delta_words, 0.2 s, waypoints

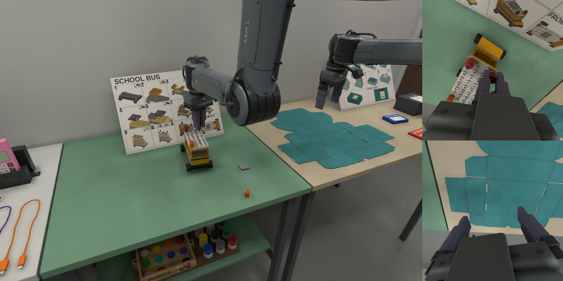R 444 366 894, 0 100 0, 80 0 60, 94. L -45 425 826, 0 100 0, 80 0 60, 14. Base. Camera 1332, 0 51 86, 100 0 0

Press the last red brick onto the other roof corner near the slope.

R left 1 L down 1 cw 1 close 7
